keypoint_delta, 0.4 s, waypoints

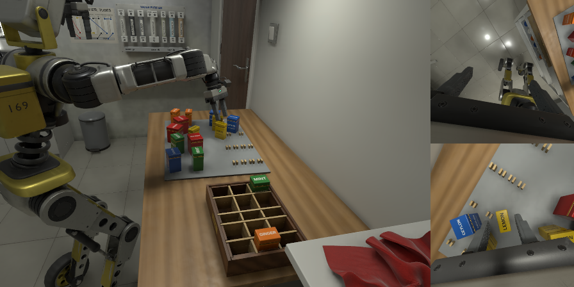R 43 389 995, 28 94 -19, -56 0 -83, 48. L -569 96 1117, 0 100 0, 83 0 -55, 110. Base. Camera 507, 2 47 88, 100 -4 0

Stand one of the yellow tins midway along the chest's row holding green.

R500537499500500501501500500 L500500500 B500500500
